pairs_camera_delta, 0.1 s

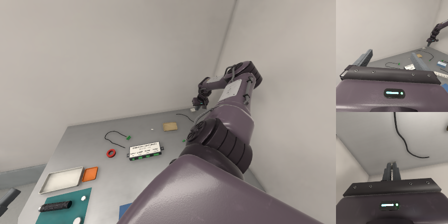R 238 -26 922, -5 55 84, -99 5 -9, 4. L -394 166 237, 12 -63 77, 98 22 3, 110. Base. Camera 708, 0 -72 -69

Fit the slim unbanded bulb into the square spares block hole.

R: position x=-4 y=-20 z=+32 rotation rx=+8.9 ry=-0.6 rz=-0.7 grip=+2 | L: position x=+0 y=+0 z=+0 rotation rx=+0.1 ry=+0.0 rz=+0.0
